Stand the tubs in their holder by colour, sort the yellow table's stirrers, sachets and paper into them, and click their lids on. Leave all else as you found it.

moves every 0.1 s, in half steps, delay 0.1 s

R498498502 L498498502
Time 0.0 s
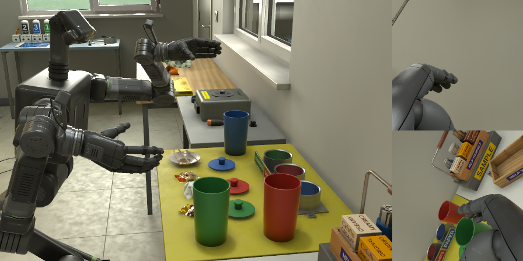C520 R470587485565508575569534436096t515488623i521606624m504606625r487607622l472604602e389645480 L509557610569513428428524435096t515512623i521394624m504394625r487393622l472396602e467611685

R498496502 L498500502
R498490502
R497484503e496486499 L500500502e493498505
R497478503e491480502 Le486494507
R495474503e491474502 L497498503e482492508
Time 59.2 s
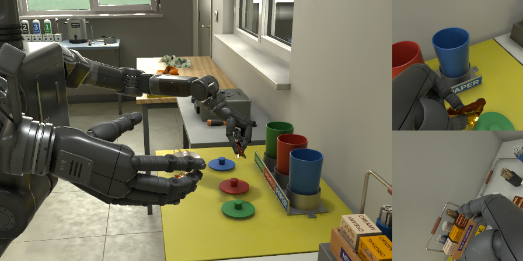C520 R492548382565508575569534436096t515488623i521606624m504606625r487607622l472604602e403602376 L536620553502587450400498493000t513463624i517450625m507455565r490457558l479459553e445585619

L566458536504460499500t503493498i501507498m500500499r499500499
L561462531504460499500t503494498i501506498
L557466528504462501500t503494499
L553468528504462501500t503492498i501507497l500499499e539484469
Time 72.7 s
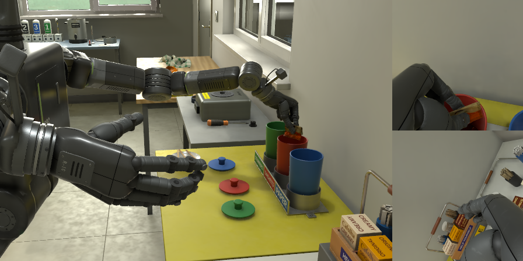C520 R492548382565508575569534436096t515488623i521606624m504606625r487607622l472604602e403602376 L579614574529589465425499434000t516463624i517450625m507455563r490457556l478459551e469582594

L498540502m500500501r500500501l501500501
L498524502m500501502r500501501
L498510502
hold
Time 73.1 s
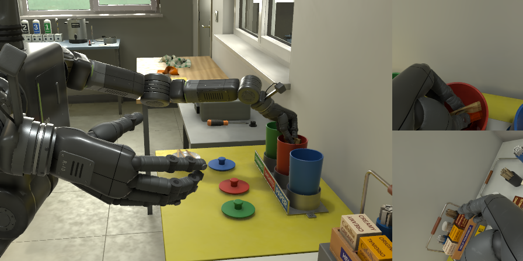C520 R492548382565508575569534436096t515488623i521606624m504606625r487607622l472604602e403602376 L579623574530589466425500434000t516464625i518450625m507455563r490457557l478459552e468586593

Lm500500501
Lr500500501
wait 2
Le499492504
L495496503
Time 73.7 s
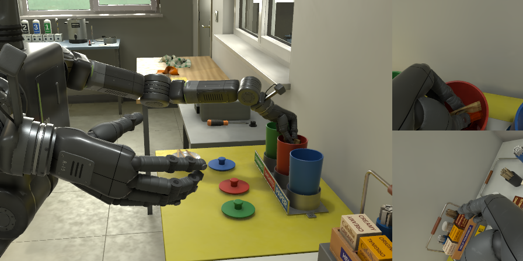C520 R492548382565508575569534436096t515488623i521606624m504606625r487607622l472604602e403602376 L579624574530589466425500434000t516464625i518450625m507456565r490458558l478459552e468586593

hold
hold
hold
L500496502l500500501
L500494502t499496499i500502499m500500502r500501502
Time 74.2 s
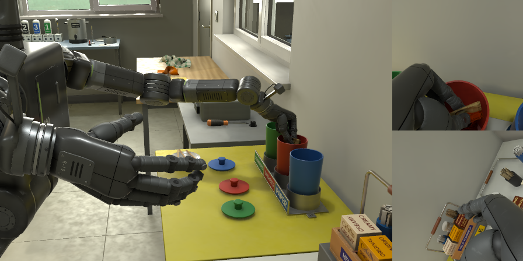C520 R492548382565508575569534436096t515488623i521606624m504606625r487607622l472604602e403602376 L578623574530589466425500434000t516464625i518450625m507456565r490458558l478459552e468585594

L500492502t499505499i498491500m500500506r500501504l501503503
L498492502t498510500i497482501m500500506r500500504l500501503
L498484502t499511500i498481500m500500506r500500504l500501506
L500472502i499489500m500501504r500500502
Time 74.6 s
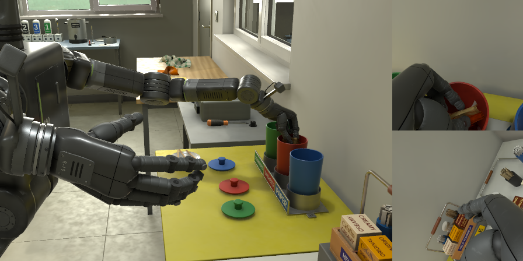C520 R492548382565508575569534436096t515488623i521606624m504606625r487607622l472604602e403602376 L578622574530589466425500434008t515470624i516439626m507456571r490458562l478460556e468585594

L500454502t500503500m500500502r500500502l501501503
L498444502m500500501r500500502
L498450502r500501501
L500462502r500501501
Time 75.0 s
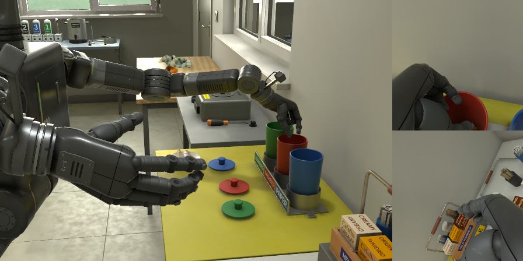C520 R492548382565508575569534436096t515488623i521606624m504606625r487607622l472604602e403602376 L578613574530589466425500434016t515475625i515432626m507456574r490459565l479461560e469582595

L500480502
hold
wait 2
Lt500504501i499494501
Lt500515502i499482502
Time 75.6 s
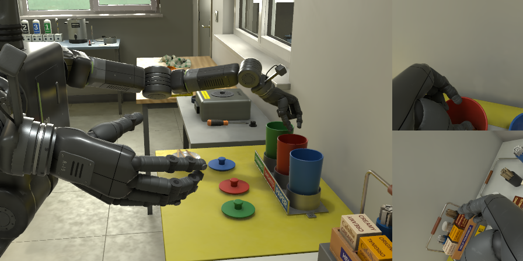C520 R492548382565508575569534436096t515488623i521606624m504606625r487607622l472604602e403602376 L579610574530589466425500434016t515475625i515432626m507456574r490460566l479461560e469580595

Lt500527501i500471500
Lt500531498i500471497
Lt500522496i501481496
hold
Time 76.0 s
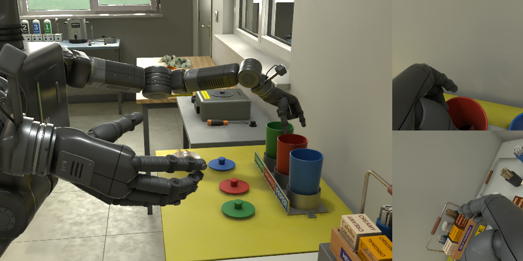C520 R492548382565508575569534436096t515488623i521606624m504606625r487607622l472604602e403602376 L578610574530589466425500434056t515501626i515403626m507456574r490460566l479461560e469580595

hold
hold
L486500509t500493501i500502501
L470502518t500487502i500508502
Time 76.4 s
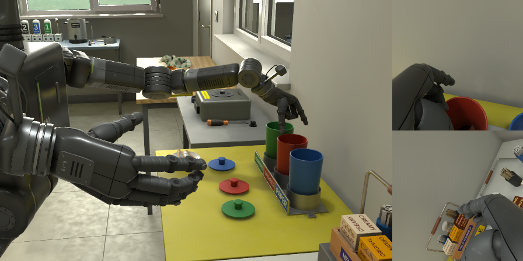C520 R492548382565508575569534436096t515488623i521606624m504606625r487607622l472604602e403602376 L578610574530589466425500434071t515512623i515394624m507456574r490460566l479461560e469580595

L448508534502502500500t501486500i500511502
L431514545503504503500t500488494i500512500
L419522554505506503500t500489488i500511494e433510576
L413528555509508504500t501489484i500510489
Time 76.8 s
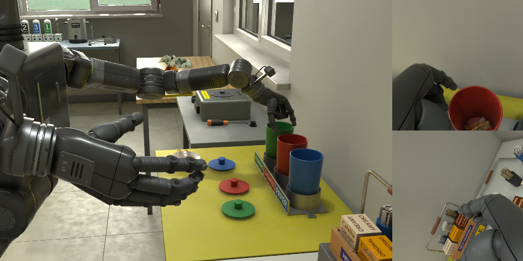C520 R492548382565508575569534437096t515488623i521606624m504606625r487607622l472604602e403602376 L569612580529590467424500435049t515496623i515407626m507456574r490460566l479461560e462583604

L413534555513512507500t501490488i501511484
L413538553514516509500t501488493i501510488
L415538552514516509500t501490497i501510493
L415540552515514507500t501489499i501510498
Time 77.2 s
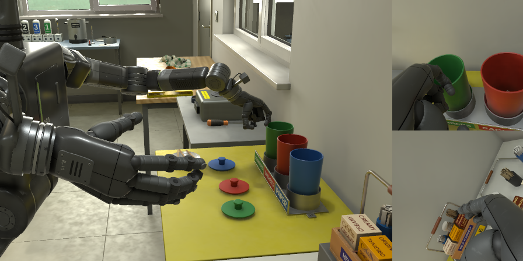C520 R492548382565508575569534437096t515488623i521606624m504606625r487607622l472604602e403602376 L551619591523593473419503441027t516482607i516423609m507456574r490460566l479461560e446584619

L417542552515514507500i501511500
L417544552513514507500i500505500
L417542552513512507500t500497500i500505500
L417542552513512507500t500502500i501503499
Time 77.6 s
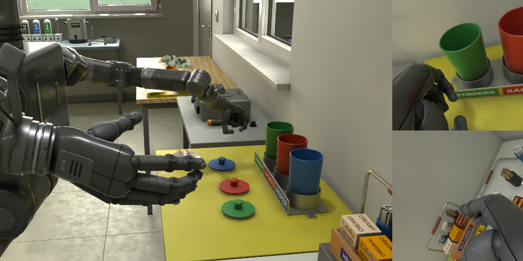C520 R492548382565508575569534436096t515488623i521606624m504606625r487607622l472604602e403602376 L533628602516597481413505450011t517471606i517434608m507456574r490460566l479461560e431580629

L418544550514512509500t500496497i502511495m500500498r500500498l500499498
L418544550512512509500t501500500i500502500m499500500r500500501l500499500
L418544550513512507500t500497499i500503500r499500500
L417544552513514507500t501489496i501508497m500500498r500500498l500500498
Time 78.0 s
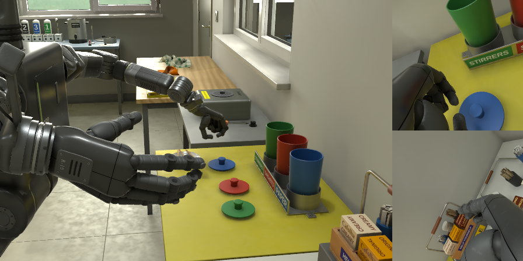C520 R492548382565508575569534436096t515488623i521606624m504606625r487607622l472604602e403602376 L516637613510599489409504458004t518468605i519442605m506456573r490460565l479461559e417572635

L418544550513512507500t500500501i500497501m500500501r500500501l500501500
L422542549513510507500i499495502m500500501
L427538544509508504500r500500502
L441532537505506503500
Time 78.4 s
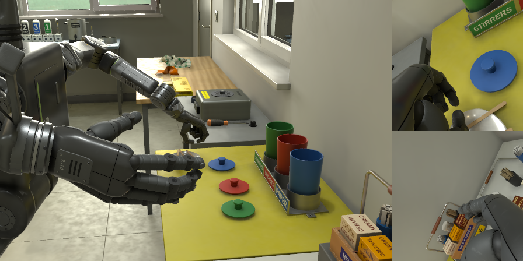C520 R492548382565508575569534436096t515488623i521606624m504606625r487607622l472604602e403602376 L496647625504600499406504467004t518467606i518439607m506456574r490460566l479461559e406559638

L457524528
L472516517
L486506509
hold
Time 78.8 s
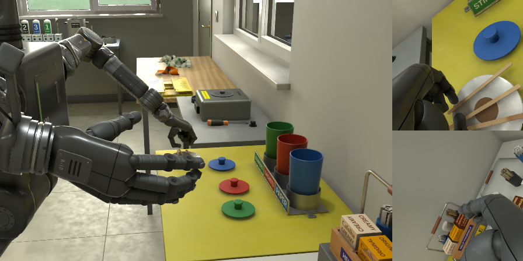C520 R492548382565508575569534436096t515488623i521606624m504606625r487607622l472604602e403602376 L488652630504600501405504469006t518468606i518438608m506456574r490460566l479461559e404555638

hold
hold
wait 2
L506500499
hold
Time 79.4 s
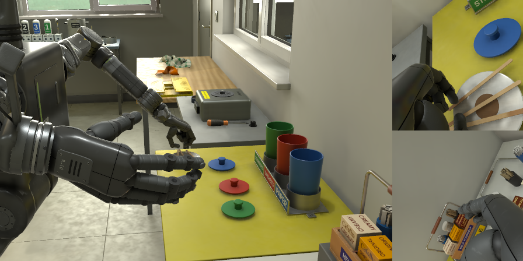C520 R492548382565508575569534436096t515488623i521606624m504606625r487607622l472604602e403602376 L487652631503600501405503469006t518468606i518438608m506456574r490460566l479461559e403555638

L504500499
hold
L502500498
hold
L502504500
L502510500
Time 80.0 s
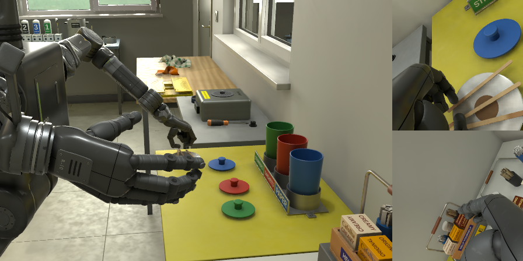C520 R492548382565508575569534436096t515488623i521606624m504606625r487607622l472604602e403602376 L488652630503600501405503469006t518468606i518438608m506456574r490460566l479461559e404556638

L500520498
L500528498
L500530498
L502524500
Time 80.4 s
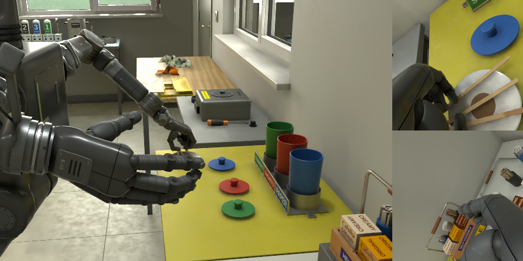C520 R492548382565508575569534436096t515488623i521606624m504606625r487607622l472604602e403602376 L488656630503600501405503469006t518468606i518438608m506456574r490460566l479461559e405558638

L502516500502500500500
hold
hold
hold
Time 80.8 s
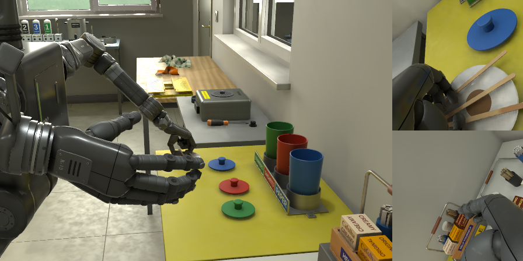C520 R491548382565508575569534436096t515488623i521606624m504606625r487607622l472604602e403602376 L488659630503600501405504469005t518467605i518438608m506456574r490460566l479461559e406561638

Lt500500501i500501500
Lt500496501i501505500
hold
Li500505500
Li500505500
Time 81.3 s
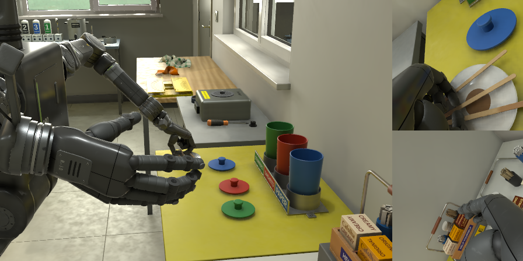C520 R491548382565508575569534436096t515488623i521606624m504606625r487607622l472604602e403602376 L488659630503600501405504469000t517464605i519442608m506456574r490460566l479461559e406561638

Lt500499501i500505500
Li501505500
Lt500499502
L502502500t500498502
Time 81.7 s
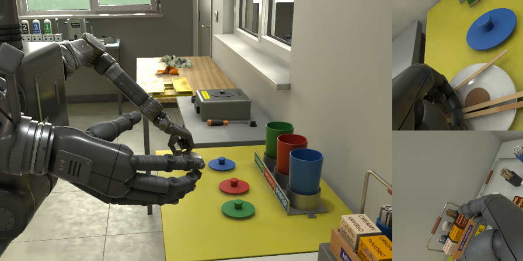C520 R492548382565508575569534436096t515488623i521606624m504606625r487607622l472604602e403602376 L488659630503600501405504469000t517462605i519448608m506456574r490460566l479461559e406561638

L502494500
L502484500t500497501
L502470500t500499500
L502458500t500498499i500504498m500500499r500500499
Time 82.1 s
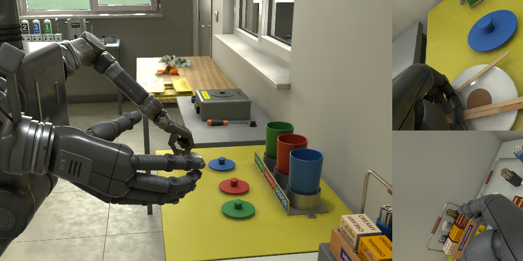C520 R492548382565508575569534436096t515488623i521606624m504606625r487607622l472604602e403602376 L488657630503600501405503469000t517460607i519448609m506456574r490460566l479461559e405560638

L500460500t501496497i501506496m500500497r500500497l501499498
L500470498l501499497
L502484500m500500497r500500497
L502494500m500500497r500500497l501500498
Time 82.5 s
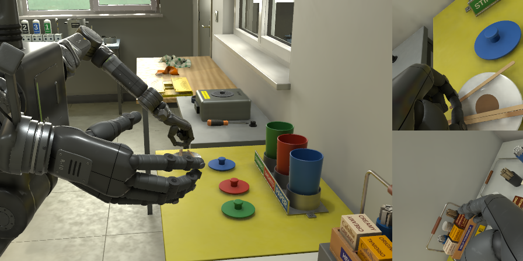C520 R492548382565508575569534436096t515488623i521606624m504606625r487607622l472604602e403602376 L488650630503600501405504469000t518460606i520449608m506456571r490460563l479460557e403555638

Lt500497499i500504498m500500497r500500497l500500498
Lt500499499i500503498m500500497r500500497l500500498
Lm500500497r500499498l500499498
Li501502498m500500499l500499499
L502498500
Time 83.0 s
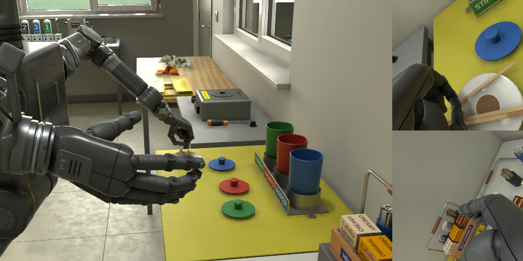C520 R492548382565508575569534436096t515488623i521606624m504606625r487607622l472604602e403602376 L488650630503600501405504469000t517460606i519449608m506456567r490459560l479460554e403554638

L513492499m500500501r499499501l500500501
L525482499502500500500i500502499m500500501
L546466495508502502500r500500501
L567450492516504503500
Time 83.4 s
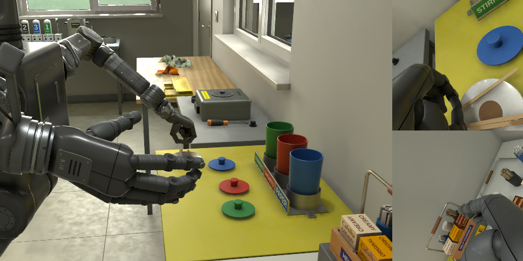C520 R492548382565508575569534436096t515488623i521606624m504606625r487607622l472604602e403602376 L491647630503600503405504469000t517460605i520449608m506456567r490459560l478460554e404555638

L580442488526506503500
L582440489534508505500
L580440490536510505500e556560487
L580440490538510506500e565550483
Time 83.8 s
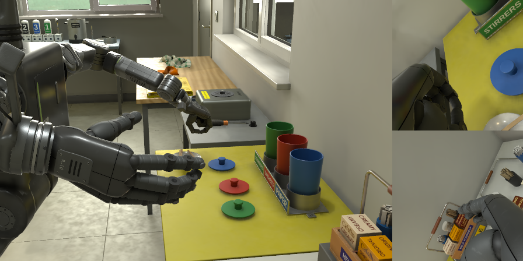C520 R492548382565508575569534436096t515488623i521606624m504606625r487607622l472604602e403602376 L507635629501598521403506475000t517460605i519449608m506456568r490459561l478460555e410565637

L580442490538510506500e574548477
L580444488538510506500
L578444490538510506500
L580440490540510504500
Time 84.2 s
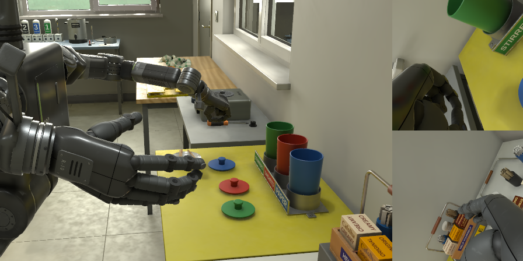C520 R492548382565508575569534436096t515488623i521606624m504606625r487607622l472604602e403602376 L523623628499589546402507484000t517460605i519449608m506456568r490459561l478460555e425575632

L578444490538510504500t500499500
L576446489538510504500
L571450491538510506500i500501499
L567454492538510506500
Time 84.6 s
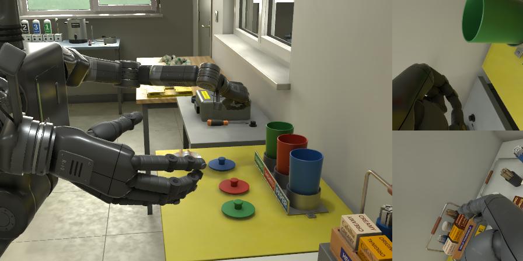C520 R492548382565508575569534436096t515488623i521606624m504606625r487607622l472604602e403602376 L539611627500573568400507493000t517461606i519449608m506456568r490459561l478460555e441580624

L563458493538510504500
L559462494538510504500i501502499
L561464492534510505500
L567464494530508504500e550482455
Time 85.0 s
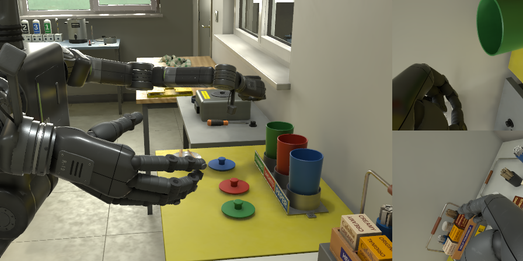C520 R492548382565508575569534436096t515488623i521606624m504606625r487607622l472604602e403602376 L552602626502552585400503501000t517460606i520449608m506456568r490459561l478460555e453579615

L579470492524508503500
L590480492518506502500
L577510484510504500500
L554538477
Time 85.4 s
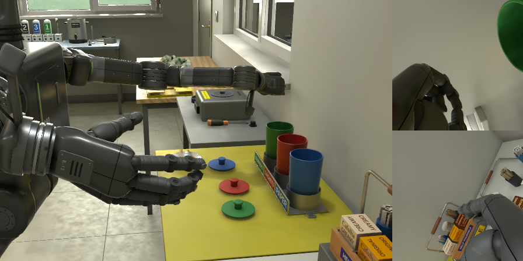C520 R492548382565508575569534436096t515488623i521606624m504606625r487607622l472604602e403602376 L569596624504539592400500505000t517460606i520449608m506456568r490459561l478460555e466576603

L527558471
L509562469
L501564467
L500562469
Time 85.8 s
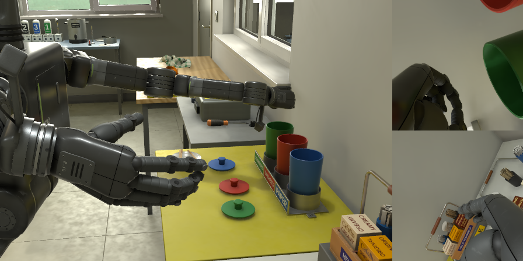C520 R492548382565508575569534436096t515488623i521606624m504606625r487607622l472604602e403602376 L575608618505538593400500506000t517460606i520449608m506456568r490459561l478460555e472579591

L501552474
L500536482500500500500
L500518492t501498500i500503499
L498506498
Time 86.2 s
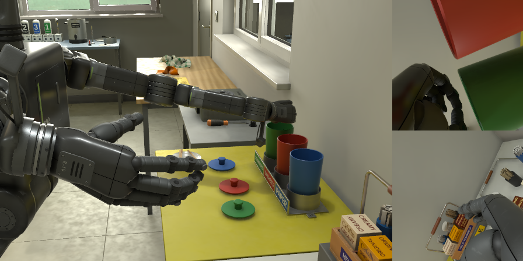C520 R492548382565508575569534436096t515488623i521606624m504606625r487607622l472604602e403602376 L575617613505537593400500506000t517460606i520449608m506456568r490459561l478460555e473584585

hold
Lt500498499i500502498
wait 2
Lt500499499
L495498503
L493498505
